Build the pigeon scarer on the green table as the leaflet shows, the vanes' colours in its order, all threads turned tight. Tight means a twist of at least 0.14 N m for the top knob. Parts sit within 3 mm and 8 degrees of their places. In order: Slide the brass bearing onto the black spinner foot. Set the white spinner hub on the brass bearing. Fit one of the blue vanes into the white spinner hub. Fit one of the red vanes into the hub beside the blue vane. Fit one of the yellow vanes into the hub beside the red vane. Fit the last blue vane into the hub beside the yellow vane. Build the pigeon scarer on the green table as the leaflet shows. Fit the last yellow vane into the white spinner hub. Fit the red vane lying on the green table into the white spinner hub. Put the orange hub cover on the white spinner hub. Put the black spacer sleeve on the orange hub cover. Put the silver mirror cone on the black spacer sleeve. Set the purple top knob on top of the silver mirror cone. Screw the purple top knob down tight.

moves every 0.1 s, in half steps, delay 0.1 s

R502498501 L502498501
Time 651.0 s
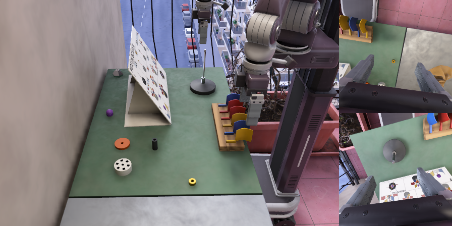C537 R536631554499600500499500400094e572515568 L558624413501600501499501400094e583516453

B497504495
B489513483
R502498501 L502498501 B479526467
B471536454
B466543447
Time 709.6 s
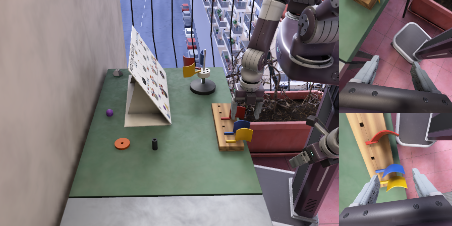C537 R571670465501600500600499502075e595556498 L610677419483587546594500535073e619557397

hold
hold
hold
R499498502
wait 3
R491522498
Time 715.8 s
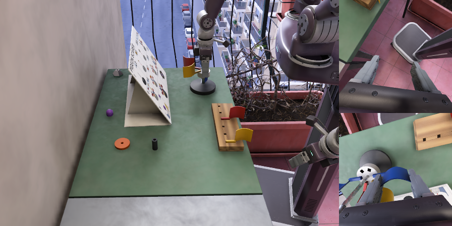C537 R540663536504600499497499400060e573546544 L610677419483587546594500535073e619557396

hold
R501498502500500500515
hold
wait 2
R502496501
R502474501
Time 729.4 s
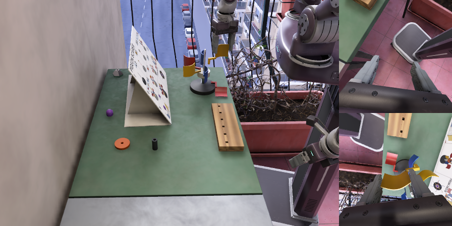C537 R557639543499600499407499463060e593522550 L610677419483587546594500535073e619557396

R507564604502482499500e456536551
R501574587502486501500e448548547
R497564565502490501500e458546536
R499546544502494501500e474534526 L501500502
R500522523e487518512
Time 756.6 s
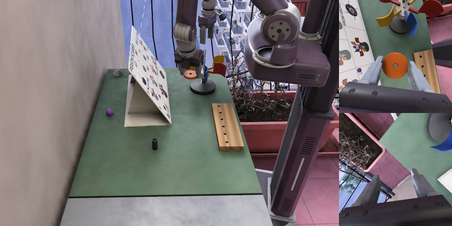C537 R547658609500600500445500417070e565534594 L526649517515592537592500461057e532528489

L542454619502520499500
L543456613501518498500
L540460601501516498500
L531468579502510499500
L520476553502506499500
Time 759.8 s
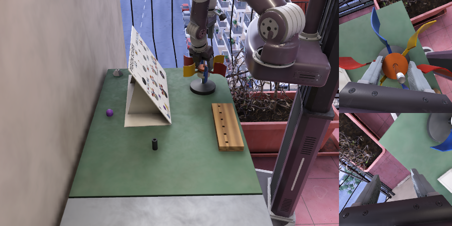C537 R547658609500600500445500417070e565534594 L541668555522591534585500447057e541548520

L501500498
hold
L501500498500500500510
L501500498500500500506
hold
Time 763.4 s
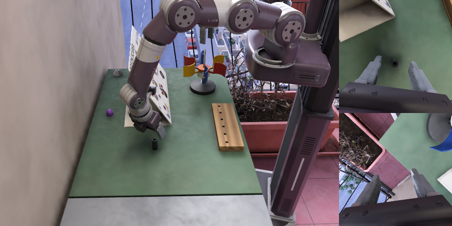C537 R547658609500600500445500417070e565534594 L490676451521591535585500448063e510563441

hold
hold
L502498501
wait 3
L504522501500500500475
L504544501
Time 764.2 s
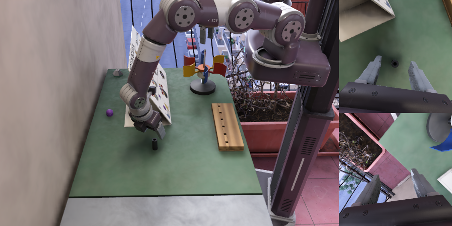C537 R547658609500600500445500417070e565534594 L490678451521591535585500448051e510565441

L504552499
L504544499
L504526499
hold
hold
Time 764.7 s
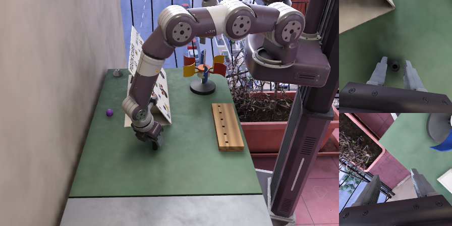C537 R547658609500600500445500417070e565534594 L490687451522591535585500448038e509573441

hold
L502498499500500500478
hold
hold
hold
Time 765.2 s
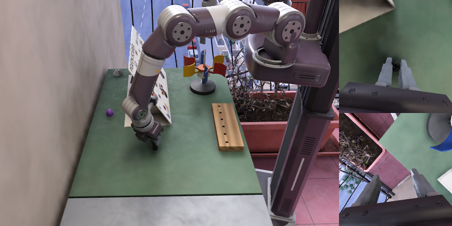C537 R547658609500600500445500417070e565534594 L490687451522591535585500448019e509573441

L503486503
L504466507500500500495
L513450524
L526442549
L541438576
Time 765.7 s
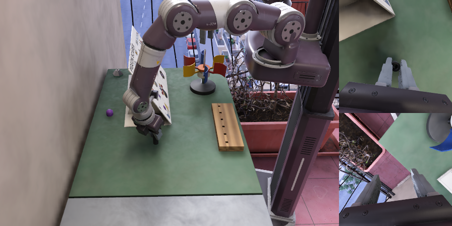C537 R547658608500600500445500417070e565534594 L492679456521592534585500448019e510563444

L550438594
L555440603502500499500
L556444607
L556446607
L558446609
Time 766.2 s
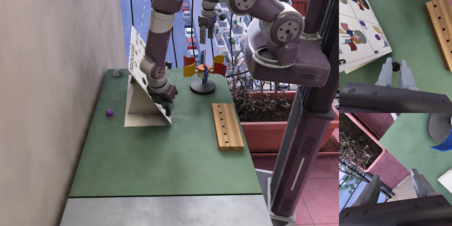C537 R547658609500600500445500417070e565534594 L505664482521592534585500448019e515545463

L556448609
L558450609
L558450609
L558448609
L556448609504502499500
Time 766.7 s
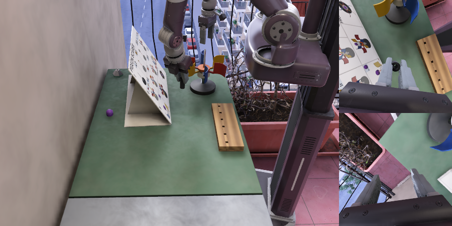C537 R547658609500600500445500417070e565534594 L519651510521592533585500448019e527532483

L556448609
L558446607
L557444605
L555446603
L551450598
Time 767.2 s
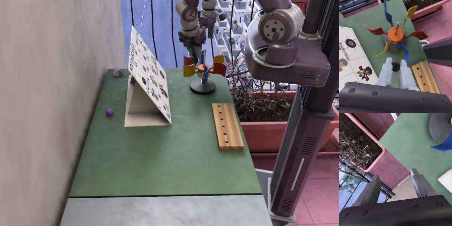C537 R547658609500600500445500417070e565534594 L532638537520592534585500447019e544523498

L545458581
L533468560
L520480536
hold
hold
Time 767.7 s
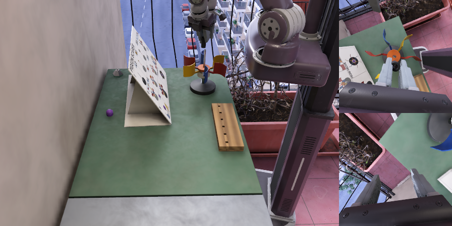C537 R547658609500600500445500417070e565534594 L539632551521592534585501447019e552520502

hold
L502498499
L504500501
L512508513
L517518524
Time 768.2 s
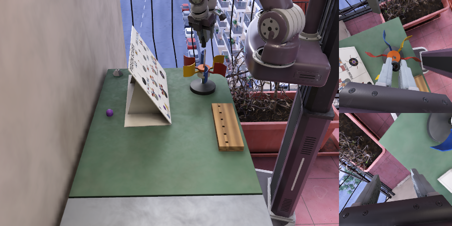C537 R547658609500600500445500417070e565534594 L540632552521592534585500447019e552521504

L513522519
L508524508
L502524499
L501528498
L501546498
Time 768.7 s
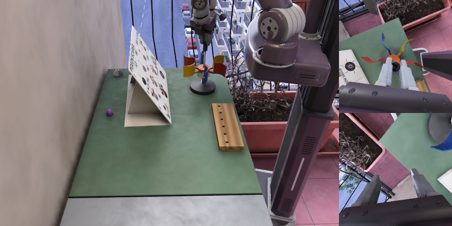C537 R547658609500600500445500417070e565534594 L541639555521592534585500447019e550526508

L501566498
L499574498
L500572500
R501498498 L502556499
L502536499
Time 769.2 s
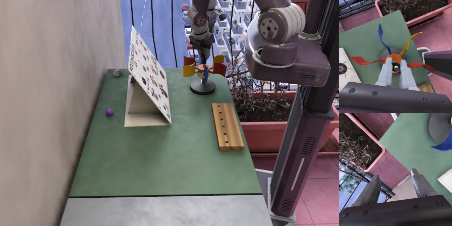C537 R547658609500600500445500417070e565534594 L541657555521592534585500447019e545539516

L502516499
hold
hold
L502498499502500499527
hold
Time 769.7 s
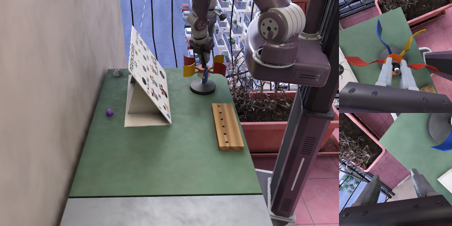C537 R547658609500600500445500417070e565534594 L541659555521591534585500447019e544541516

hold
hold
hold
hold
L501494496
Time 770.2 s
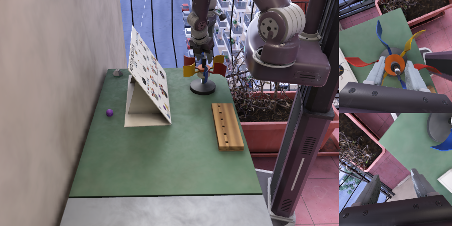C537 R547658609500600500445500417070e565534594 L541659555521591535585500447046e544541516

L498478492
L496462486
L491456482
L487458475
L481468462
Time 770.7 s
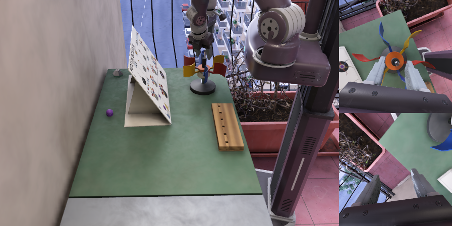C537 R547658609500600500445500417070e565534594 L539651552521591535585501447046e545534511

L477478454
L475486459498500501500
L474488472
L484494486
L495498495
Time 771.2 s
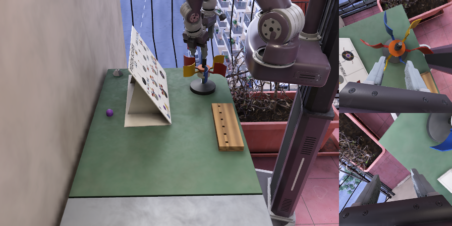C537 R547658609500600500445500417070e565534594 L533647544521591535585500447046e542530505

hold
L501498498
hold
hold
L501498496
hold
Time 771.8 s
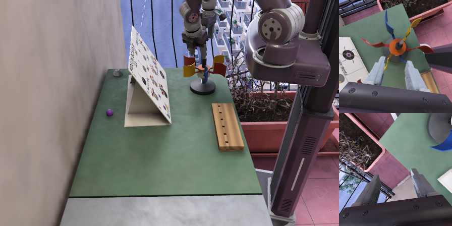C537 R547658609500600500445500417070e565534594 L533647544521592534585500447046e542530505

hold
hold
B503499505
B511496518
B522493536
B532491552
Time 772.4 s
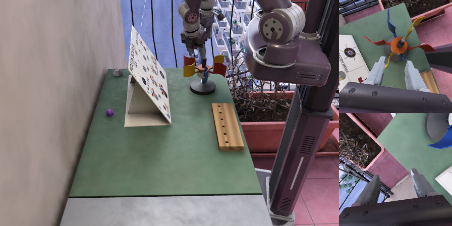C537 R540657608499600500449499414070e557534594 L529646542519592536587501451046e538530504

B538490562
L493502498 B539489563
B535490556
B526492542
B514496523
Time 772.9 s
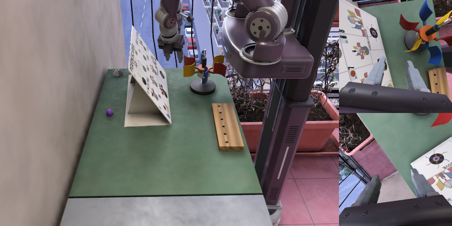C537 R502658600500600500467500406070e524534589 L504647533512591539595500470046e523530497

hold
hold
hold
hold
hold
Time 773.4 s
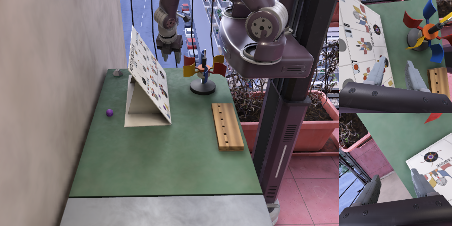C537 R502658599500600500468500405070e522534589 L505647532511592539596500471046e523530497

hold
hold
hold
R491482506499514496492
R474468517495530491500
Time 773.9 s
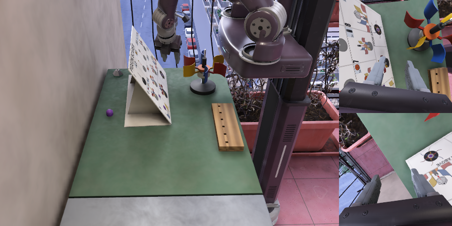C537 R500657599501600499465500406064e522534589 L505647532511592539596500471046e523530497

R448460522492552486500
R424460518489572482500
R405476503485584481500
R395496487481586484500
R389520472478586487500
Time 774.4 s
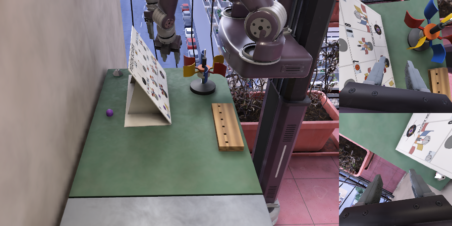C537 R480650602511598484417500445062e514540592 L504647532511592539596500471046e523530497

R388538462477582492500
R393554456478578496500
R397562455479576499500
R399568457478574504500
R404572459479572508500
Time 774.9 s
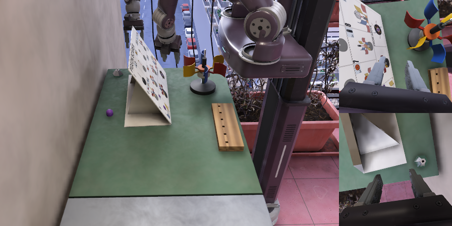C537 R452664592497592461401501512062e502565594 L504647532511592539596500471046e523530497

R410572466482570509500
R421568476484564510500
R440554485488550509500
R461538492492536508500
R481518497498520507500
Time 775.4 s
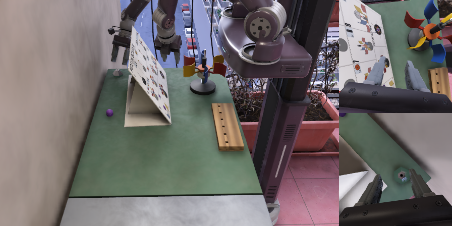C537 R434679586472585456418502557062e500584592 L504647532511592539596500471046e523530497

hold
hold
hold
R501498498
hold
R503498495
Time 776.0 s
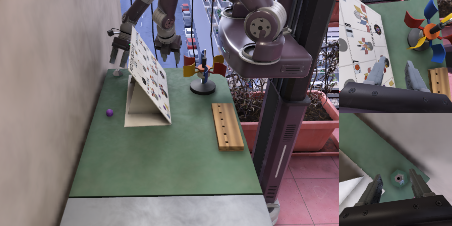C537 R433680586469585458420500559062e500584592 L504647532511592539596500471046e523530497

R503498495
R503496495
hold
hold
hold
R498514501
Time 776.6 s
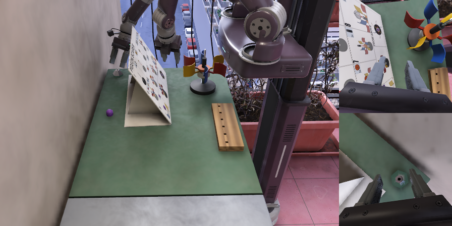C537 R433680585469585458420500559062e500584592 L504647532511592539596500471046e523530497

R494530502498500501500
R494544502
R498548501
R502544499
R501532498
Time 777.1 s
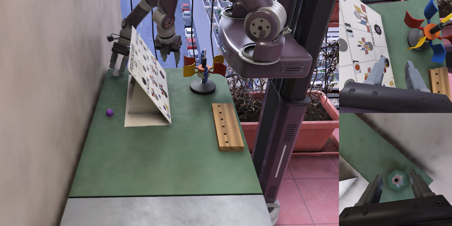C537 R432690586469585457419501559062e501598592 L504647532511592539596500471046e523530497

R501516498
hold
R502498499
hold
R502498499500500500482
hold
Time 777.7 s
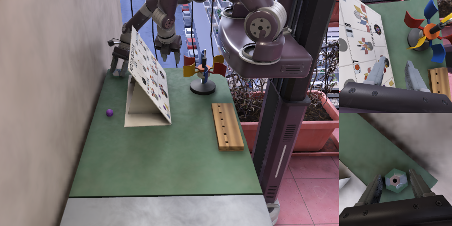C537 R432693586469585457419500559062e501602591 L504647532511592539596500471046e523530497

R503498497
hold
R503494497
R506472500500500500494
R509442504
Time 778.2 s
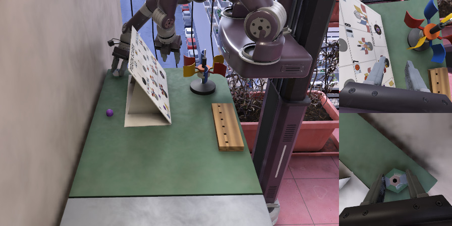C537 R432693586469585457420500559048e501599592 L504647532511592539596500471046e523530497

R525410516500498500500
R545392527500496500500
R560382538500494500500
R571382539499492498500
R579386539499492498500
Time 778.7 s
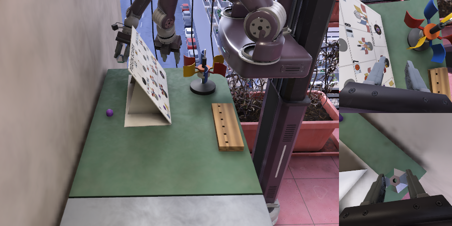C537 R441669593468584457418499558048e505567598 L504647532512591539596500471046e523530497

R584390535499490498500
R592396525499488498500
R600402510499486498500
R606420480499486498500
R605440451499486498500
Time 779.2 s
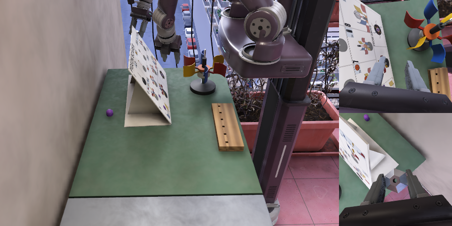C537 R464643600472585454413499550048e520540600 L504647532512592539596500471046e522530497

R596464416499486498500
R585480392499486498500
R570492384499488498500
R559498387498490499500
R544500409498492499500
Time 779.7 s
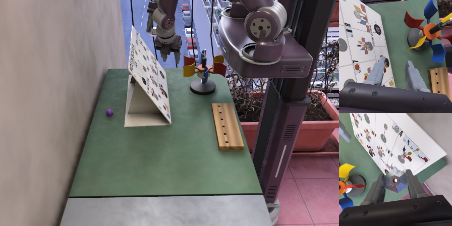C537 R485636577478585452409499541048e529527586 L504647532512592539596500471046e522530497

R529498438
R515498469
R507498488
hold
hold
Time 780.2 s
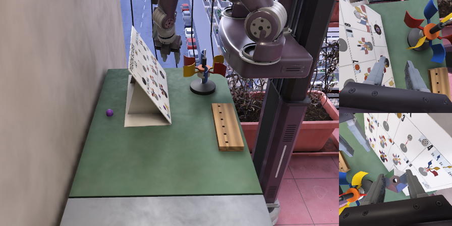C537 R490637566480585451408500538048e530525582 L504647532511592539596500471046e522530497

B499502496
B497507485
B493515469
B490523453
B488530441
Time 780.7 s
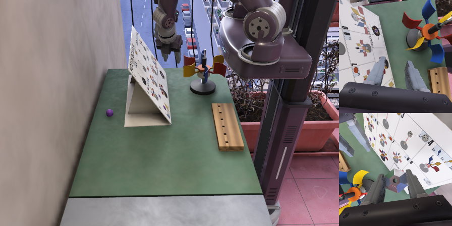C537 R495637568477585452410500544048e538525581 L507647534514592538594500465046e524530497

B487534432
R501498496 B486536428
B486535429
B487532434
B488527443
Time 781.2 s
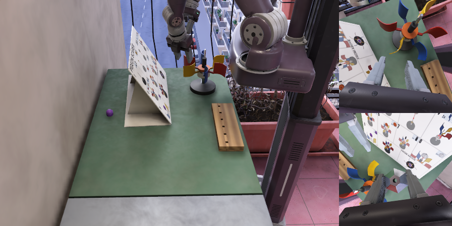C537 R517637571466585459423500564048e562525574 L520647535522591534583500444046e527530496

B491521456
B494514472
hold
hold
hold
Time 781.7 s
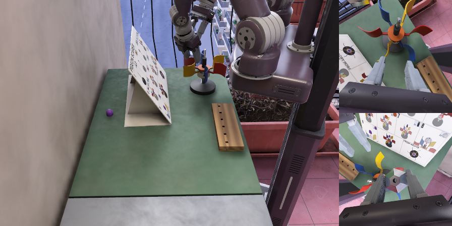C537 R527636570461585464431500573048e570525570 L526647534526591531576500435046e528530495

hold
hold
hold
hold
hold
